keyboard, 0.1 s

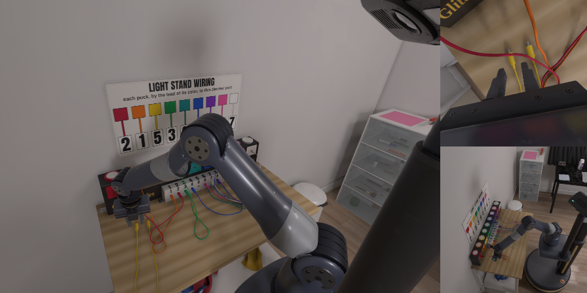R -272 657 586, -7 98 19, 95 0 32, 30. Base. Camera 712, 3 49 87, 100 -5 0

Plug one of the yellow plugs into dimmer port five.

> a2 f3 w4
